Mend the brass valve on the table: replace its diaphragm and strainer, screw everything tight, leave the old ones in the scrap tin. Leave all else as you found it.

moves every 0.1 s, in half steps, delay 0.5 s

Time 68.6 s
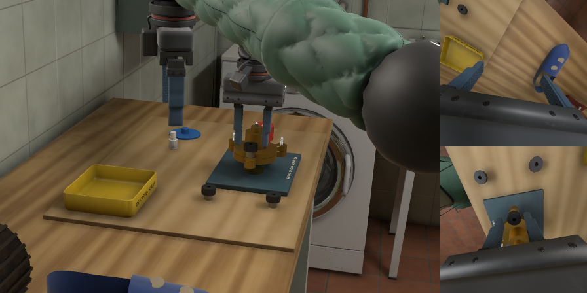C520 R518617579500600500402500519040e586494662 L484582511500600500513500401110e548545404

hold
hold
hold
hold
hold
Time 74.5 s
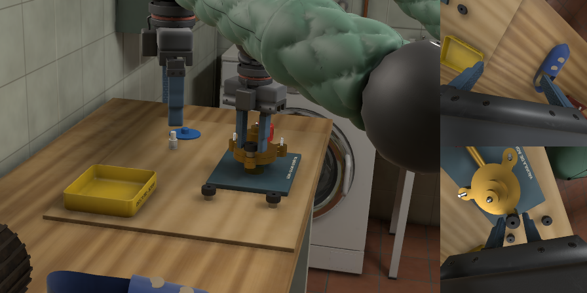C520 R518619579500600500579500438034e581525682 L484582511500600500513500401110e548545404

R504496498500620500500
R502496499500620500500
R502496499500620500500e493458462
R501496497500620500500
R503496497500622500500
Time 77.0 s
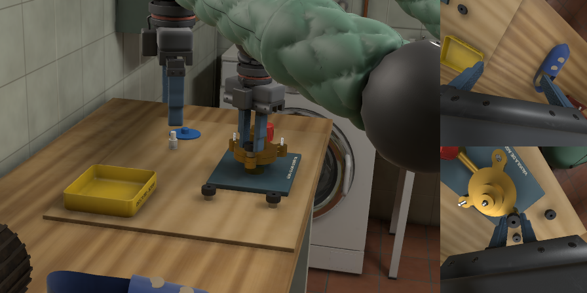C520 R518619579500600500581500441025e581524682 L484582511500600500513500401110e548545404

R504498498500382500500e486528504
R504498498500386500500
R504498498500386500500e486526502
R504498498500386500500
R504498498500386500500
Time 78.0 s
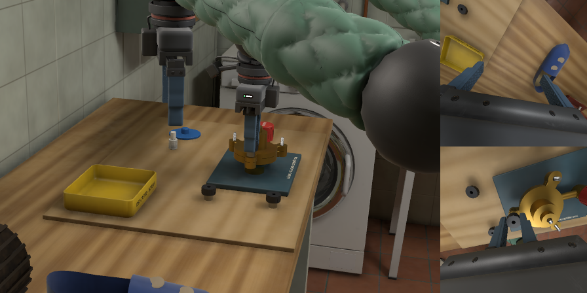C520 R518619579500600500516500599025e579536686 L484582511500600500513500401110e548545404

R504498498500500500500
R504498498500506500510
R504498498500542500500e491500493
R506498498500584500500
R506498498500610500500e491490489
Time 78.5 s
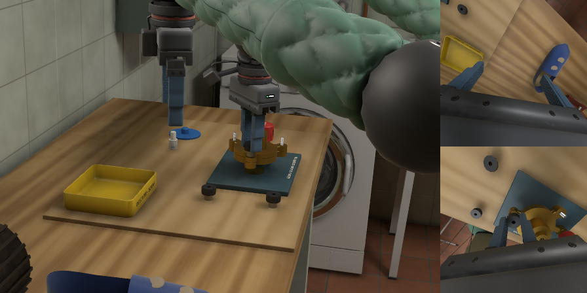C520 R518619579500600500454500589025e579538687 L484582511500600500513500401110e548545404

R503496497500616500500
R501496497500614500500
R502496499500616500500e495480487
R502496499500614500500e493486488
R502496499500616500500
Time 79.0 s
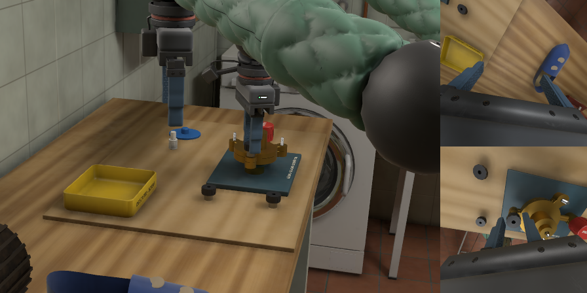C520 R519619579500600500491500600035e579538687 L484582511500600500513500401110e548545404

R501496497502614499500e489482485
R504496498502616499500
R503496497500616500500
R504496498501614502500e494478485
R502496499500616500500
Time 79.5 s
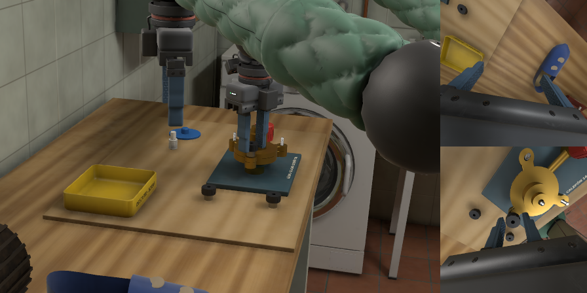C520 R518619579500600499580500560035e580533685 L484582511500600500513500401110e548545404

R502498499500616500500
R502498499500620500500e493472479
R503496497500622500500
R504496498500622500500
R502494499500620500500e494468474
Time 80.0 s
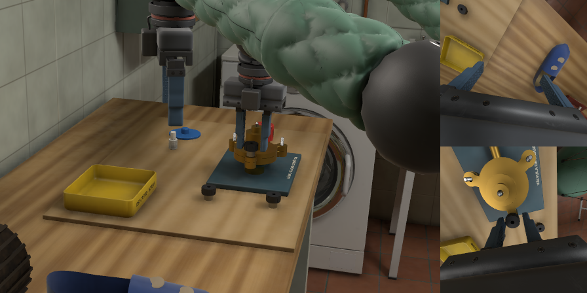C520 R519619579500600500593500464035e580527683 L484582511500600500513500401110e548545404

R502496499500622500500
R502498499500618500500
R504498498500620500500e494462466
R503496497500622500500
R503496497500620500500
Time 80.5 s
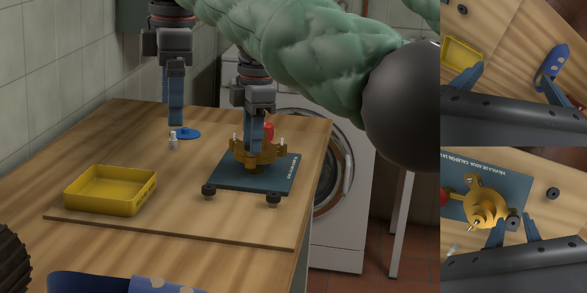C520 R518619579500600500514500401035e582519679 L484582511500600500513500401110e548545404

R502496499500618500500e493456457
R502496499500622500500
R502496499500596500483
R504496498500508500500
R504498498500422500500
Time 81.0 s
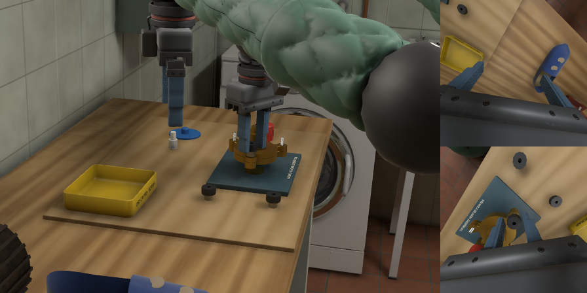C520 R518619579500600500420500440035e584508673 L484582511500600500513500401110e548545404

R504498500500384500500
R504498498500374500500
R504498498500376500500e474562532
R504498498500376500490
R504498498500378500500
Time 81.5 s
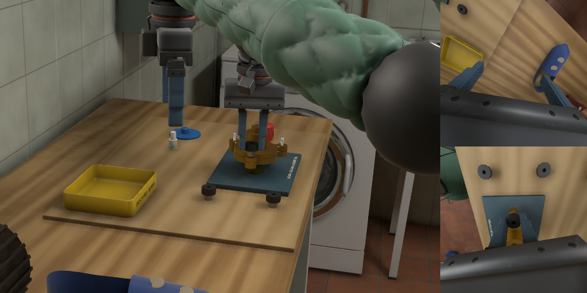C520 R518618579500600500400500494025e585498665 L484582511500600500513500401110e548545404

R504498498500376500500
R504498498500380500500e479548517
R504498498500380500500
R504498498500378500500
R503498497500378500500e482538510
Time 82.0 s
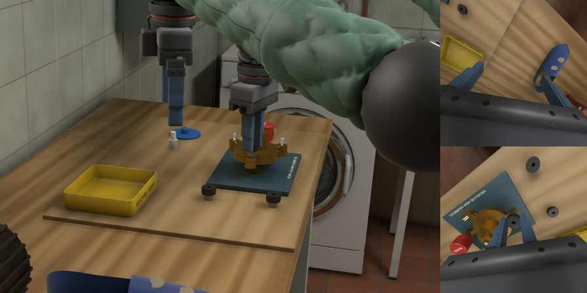C520 R518618579500600500459500409024e583512675 L484582511500600500513500401110e548545404

R503498497500378500500
R503498497500384500500
R503498497500386500500e483530505
R503498497500384500500
R503498497500386500500
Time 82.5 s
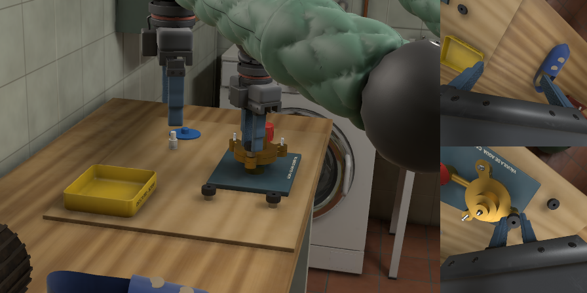C520 R518618579500600500560500420024e581521681 L484582511500600500513500401110e548545404

R505498496500384500500e487526505
R505498496500386500500
R505498496500382500500e486528504
R505498496500384500500
R506498498500382500500
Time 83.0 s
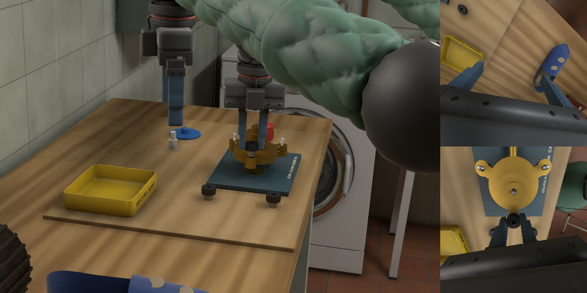C520 R518618579500600500599500511024e580529684 L484582511500600500513500401110e548545404

R506498498500384500500e487520501
R506498498500384500500
R506498498500382500500e485526500
R506498498500434500510
R506498498500520500500
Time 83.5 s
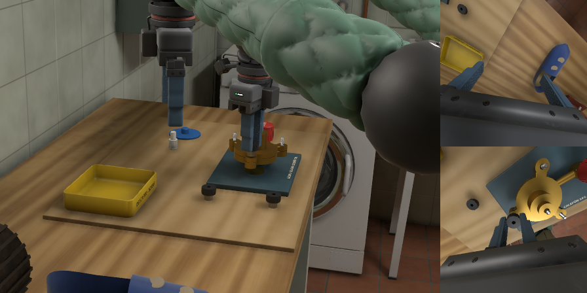C520 R518618579500600500544500590024e579534686 L484582511500600500513500401110e548545403

R506498498500588500500
R504498498500612500500e494486490
R502496499500616500500
R502496499500614500500e493484488
R501496497500616500500
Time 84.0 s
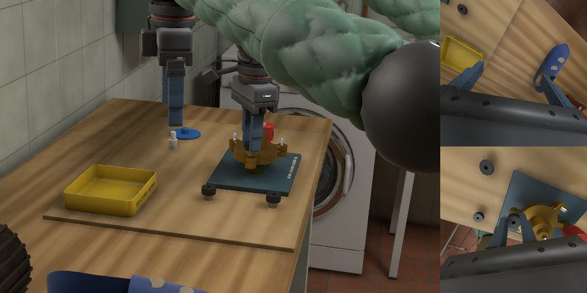C520 R518618579500600500467500594024e579539687 L484582511500600500513500401110e548545403

R501498497500614500500e490484487
R502496499500614500500
R504496498500614500500e493484488
R504496498500614500500
R504496498500614500500
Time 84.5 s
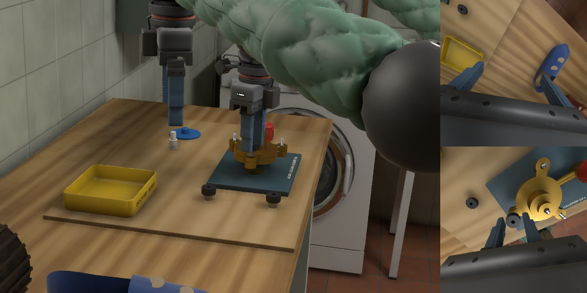C520 R519618579500600500560500580034e579534686 L484582511500600500513500401110e548545404

R502498499500614500500e492478482
R501496497500616500500
R501498497500616500500e492478482
R504496498500620500500
R504496498500622500500
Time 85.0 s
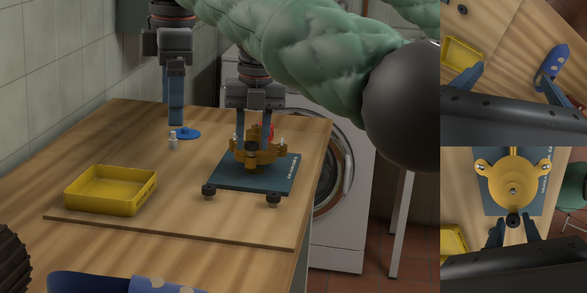C520 R518618579500600500600500492034e580529684 L484582511500600500513500401110e548545404

R504496498500620500500e493470477
R502496499500620500500
R502496499500622500500
R502496499500622500500e493462468
R503496497500618500500
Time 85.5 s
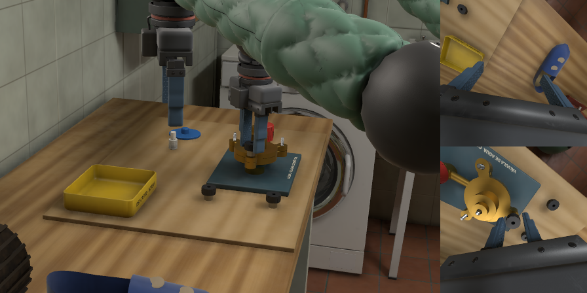C520 R518619579500600500542500409034e581522681 L484582511500600500513500401110e548545404

R503496497500618500500
R504496498500620500500
R502498499500624500500e495454457
R502496499500620500500
R502496499500584500500
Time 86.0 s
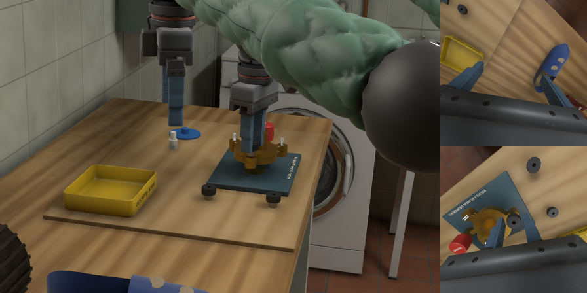C520 R518618579500600500441500419034e583512675 L484582511500600500513500401110e548545404

R502496499500538500500
hold
hold
hold
hold
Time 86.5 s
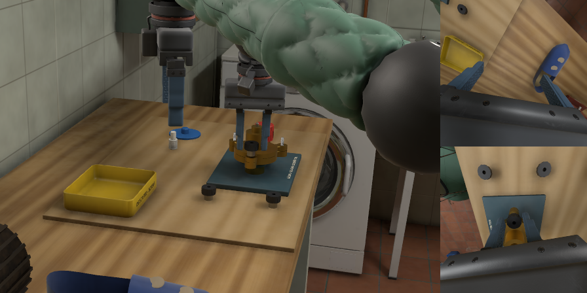C520 R518618579500600500401500511034e585499666 L484582511500600500513500401110e548545404

R505496496501450502483
R506496498501400502500
R504498500500378500500
R504498500500380500500
R504498500500380500500e477558529
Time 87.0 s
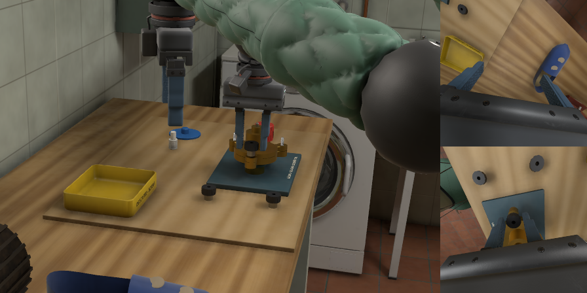C520 R518619579500600500402500519034e586497664 L484582511500600500513500401110e548545404

R504498498500378500500
R504498498500378500490
R502498499500380500500e477548518
R502498499500382500500
R502498499500378500500
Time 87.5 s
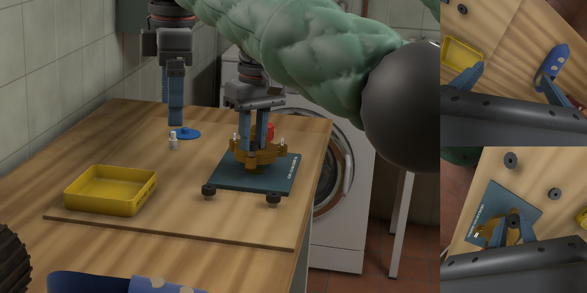C520 R518618579500600500422499438025e584507672 L484582511500600500513500401110e548545404

R504498498500380500500e483538511
R504498498500378500500
R503498497500380500500e482536508
R503498497500384500500
R503498497500384500500
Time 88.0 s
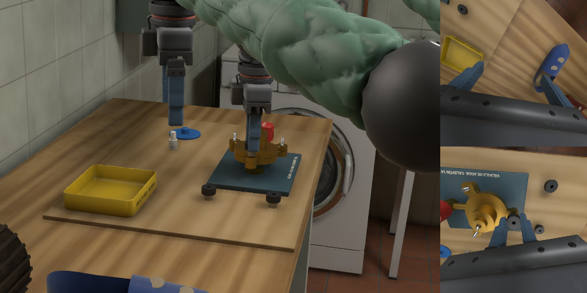C520 R519618579500600500517500401025e582519679 L484582511500600500513500401110e548545404

R503498497500386500500e484528504
R505498496500386500500
R505498496500384500500
R505498496500384500500e484528504
R505498496500386500500
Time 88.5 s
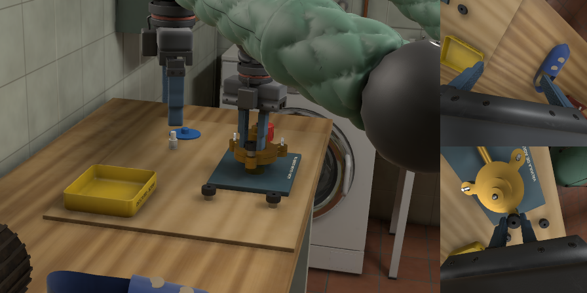C520 R518618579500600500594500466025e581527683 L484582511500600500513500401110e548545404

R506498498500386500500
R506498498500386500500e487520501
R507498497500386500500
R507498497499386498500e487522501
R507498497499386498500e487522501
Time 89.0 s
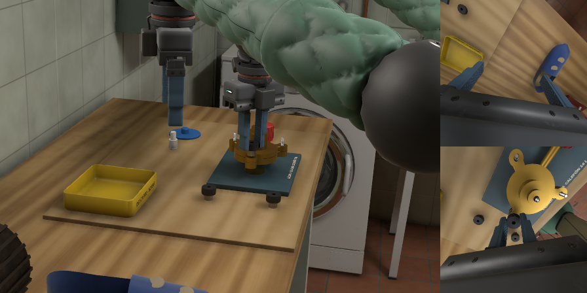C520 R518618579500600500578500563025e580532685 L484582511500600500513500401110e548545404

R506498498499420498510
R506498500499500498500
R506498500500576500500e492492490
R506498498500610500500
R503498497500616500500
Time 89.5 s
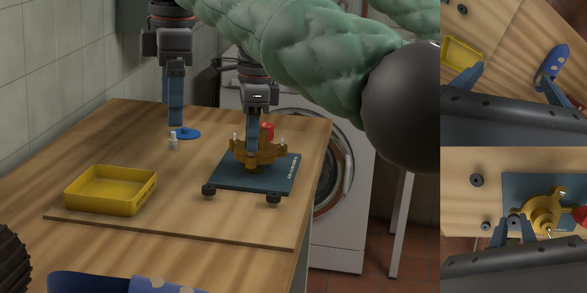C520 R518618579499600500488500599025e579537687 L484582511500600500513500401110e548545403

R501496497499616498500e493484488
R502496499500616500500
R502496499500614500500e493486488
R504496498500614500500
R504496498500614500500e492482486
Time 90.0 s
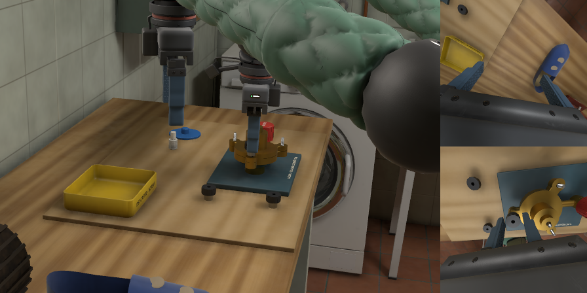C520 R519618579500600500519500598035e579537687 L484582511500600500513500401110e548545404

R502496499500616500500
R501496497500614500500e491480484
R501498497500614500500
R504496498500616500500e492478482
R504496498500616500500
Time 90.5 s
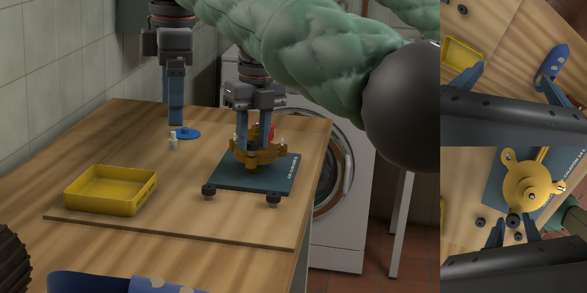C520 R519618579500600500594500535035e580532685 L484582511500600500513500401110e548545404

R504496498500618500500e494474481
R502496499500620500500
R501496497500622500500e493470477
R502496499500622500500
R504498498500620500500
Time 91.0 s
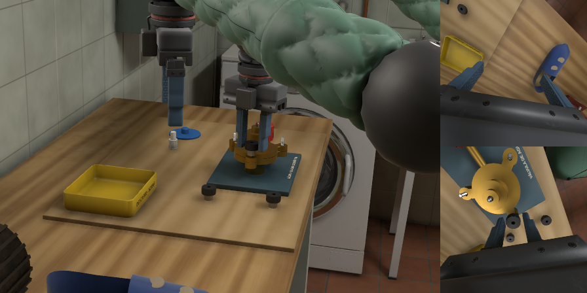C520 R519618579500600500579500438035e581526683 L484582511500600500513500401110e548545404

R504496498500620500500e494464470
R503496497500622500500
R501496497500620500500
R502496499500620500500e493458462
R502496499500622500500
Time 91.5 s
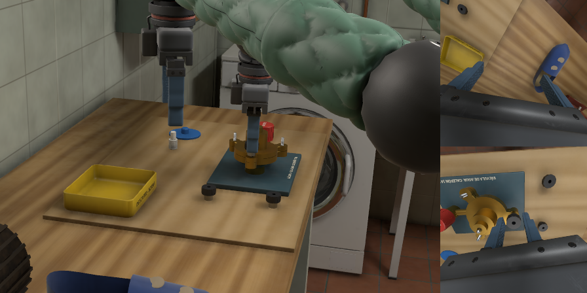C520 R519618579500600500485500401035e582518679 L484582511500600500513500401110e548545404

R504496498500624500483
R504496498500562500500
R504496498500468500500
R504496498500398500500
R504496498500380500500
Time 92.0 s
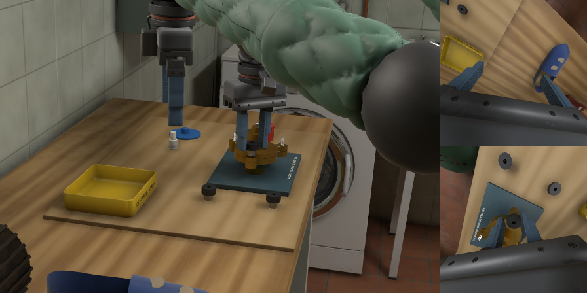C520 R519618579500600500406500467035e584506672 L484582511500600500513500401110e548545404

R504496498500376500500e476562532
R504496498500380500490
R504496498500376500500
R504496498500378500500
R504496498500378500500e480548519
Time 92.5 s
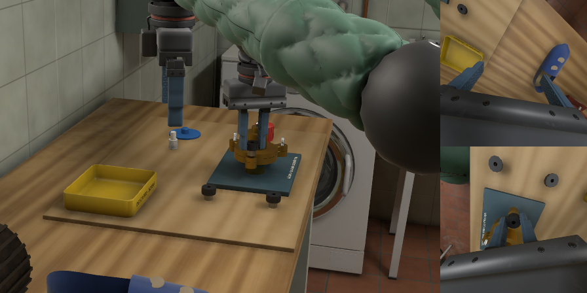C520 R518618579500600500407500463025e585504670 L484582511500600500513500401110e548545404

R504496498500382500500
R504496498500378500500
R504496498500378500500e482536510
R504496498500382500500
R504496498500380500500
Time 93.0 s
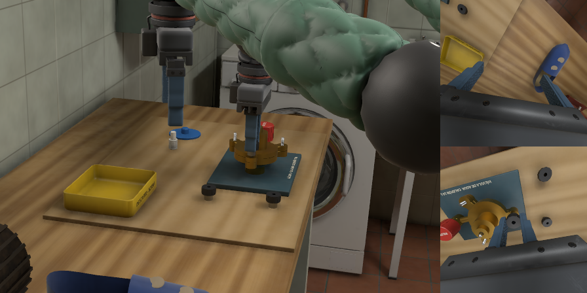C520 R518618579500600500487500401025e583516678 L484582511500600500513500401110e548545404

R504496498500384500500e485532506
R504496498500384500500
R504496498500386500500
R504496498500386500500e483526501
R504496498500388500500
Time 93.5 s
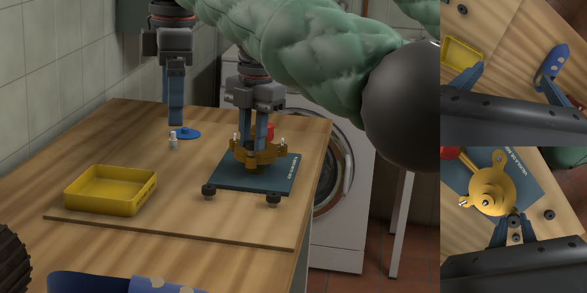C520 R518618579500600500580500440025e581525682 L484582511500600500513500401110e548545404

R504496498500384500500
R504494498500384500500e487522501
R504494498500386500500
R504492498500384500500e487522501
R504492498500386500500e487520501
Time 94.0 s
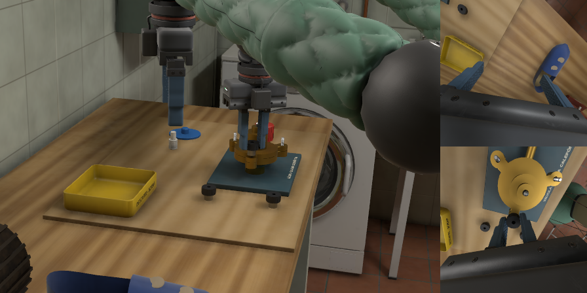C520 R518618579500600500593500537025e580531685 L484582511500600500513500401110e548545404

R504490498500386500500e487520499
R504490498500390500500e488514498
R504494498500426500500e490508496
R502498499500468500500
hold
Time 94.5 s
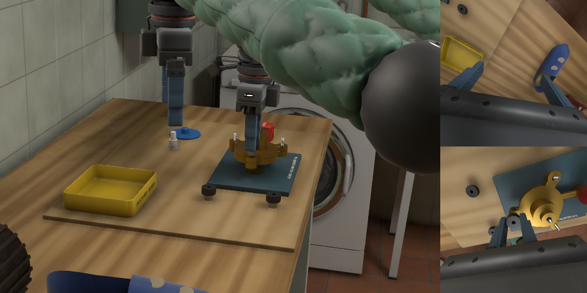C520 R518618579500600500516500599025e579537687 L484582511500600500513500401110e548545404

hold
R503480497
R502466495
R499464483
R495478467
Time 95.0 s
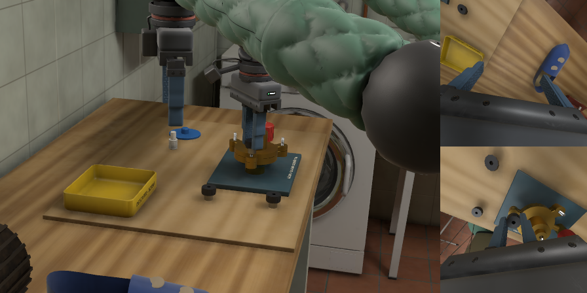C520 R519617579500600500454500589025e579539688 L484582511500600500513500401110e548545404

R485514439e436482446
R479548418e417468420
R479572420e417464411
R486576436
R496570465
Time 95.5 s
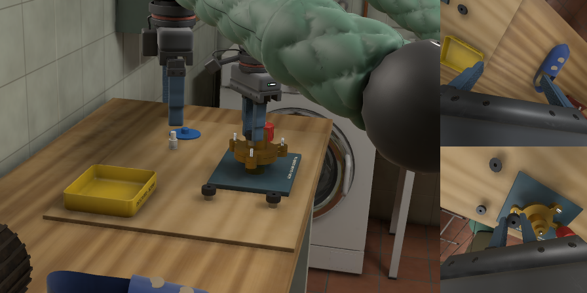C520 R518612577500600500454500589025e579537687 L484582511500600500513500401110e548545404

R502556488
R504538498
R502522499500500500515
R501508497
hold
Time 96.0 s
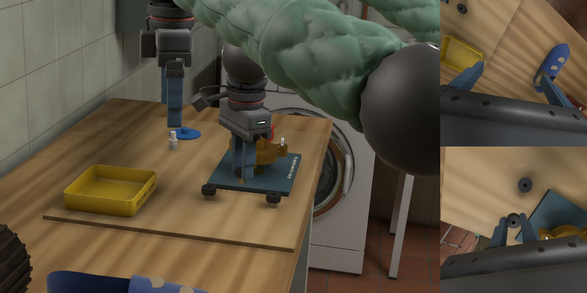C520 R513627560501600501454500589025e563529670 L483582511500600500513500401110e548545404

hold
hold
hold
hold
hold
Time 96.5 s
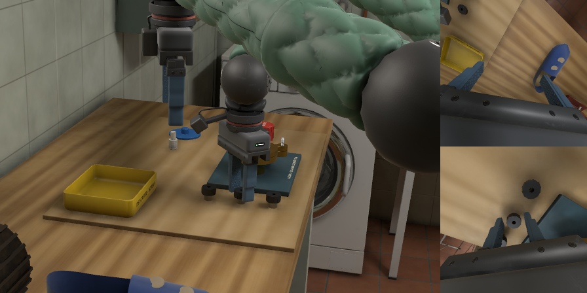C520 R513635559500600500454500589040e559532667 L484582511500600500513500401110e548545404

R503480497
R504460498501500502520
R505432507
R508414520e532488524
R515400550500502500500e556496550
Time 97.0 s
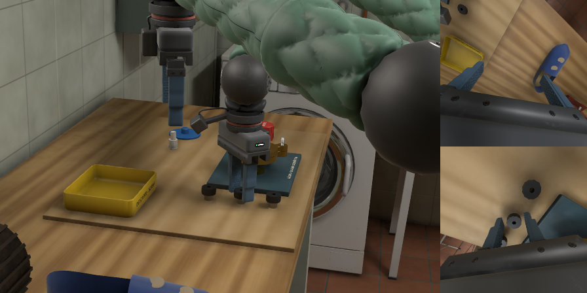C520 R513635559500600500454500589040e559532667 L484582511500600500513500401110e548545404

R522402580e576510572
R529412605500502500500e592528585
R532424617e595548588
R528456603502502499500e578552572
R522484580501502497500
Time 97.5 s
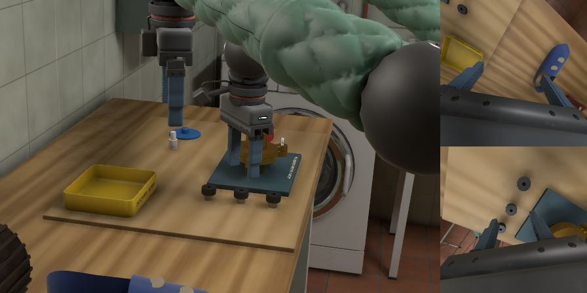C520 R514621562499600500454500589060e564528670 L484582511500600500513500401110e548545404

R513508542502502499500
R507514517502502499500
R503510501
hold
hold
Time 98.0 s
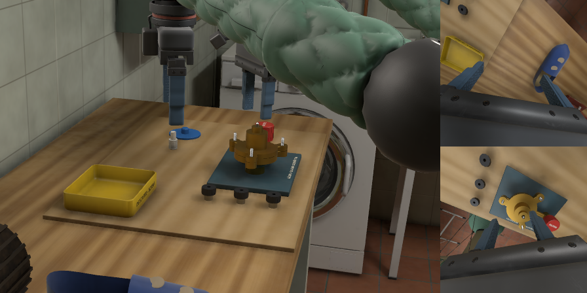C520 R521603588499600499456500590060e589536692 L484582511500600500513500401110e548545404

hold
R504522498
R504546498
R502558499
R502552499
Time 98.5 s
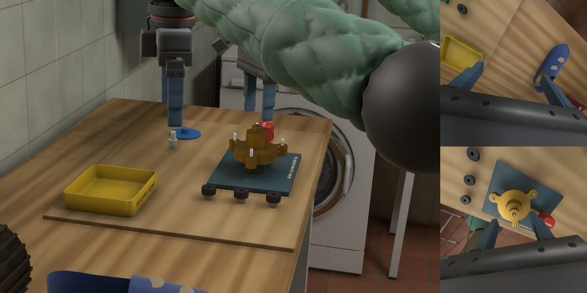C520 R522606592500600500457500590060e593541696 L484582511500600500513500401110e548545403

R504538498
R504522498500500500460
R504510498500500500460
R504502498501500502460
R503498497501500502490
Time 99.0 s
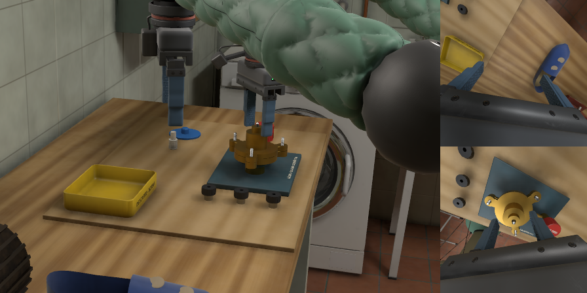C520 R522615592500600500457500590060e592543696 L484582511500600500513500401110e548545404

R503496497500500500490
R502482499498500501490e495504498
R502466499498500501500e497502497
R504446498
R503430497
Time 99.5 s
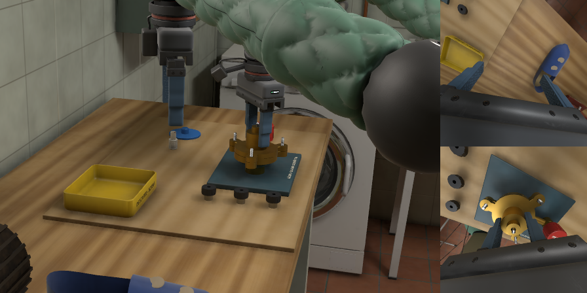C520 R522620592500600500457499590043e591544696 L484582511500600500513500401110e548545404

R501420497500502500500
R495422498500504500500
R477444501500508500500
R451472503502510499500e469480478
R421492507502512499500e452482468
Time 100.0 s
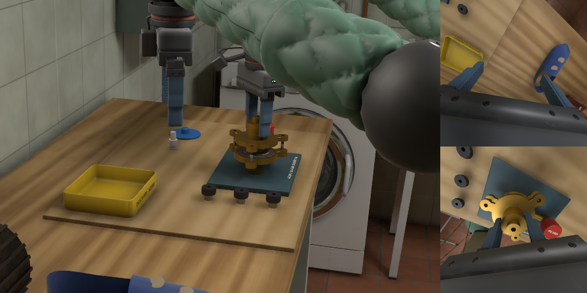C520 R522613593500600499457500590043e592544697 L484582511500600500513500401110e548545403

R394506510501514502500
R382528513501514502500
R382550513501512502500
R392568511501512502500
R411574509501512502500e428518457
